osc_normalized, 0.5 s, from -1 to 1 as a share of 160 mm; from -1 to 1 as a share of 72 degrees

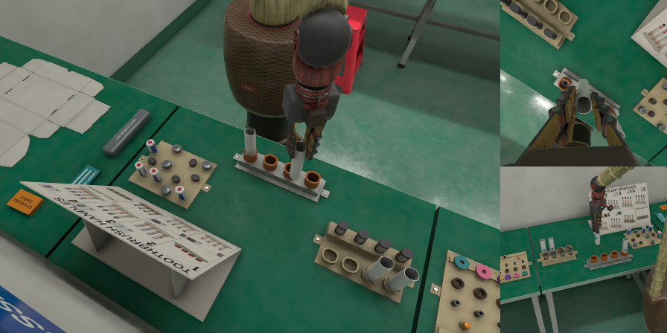R 492 309 236, 0 0 -100, 66 -75 0, 24. Base. Camera 895 424 787, -47 -29 -84, -50 86 -2

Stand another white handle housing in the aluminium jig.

[-0.248, -0.480, -0.113, 0.000, 0.000, 0.592, 0.81, 0.000, 0.000, 0.000]
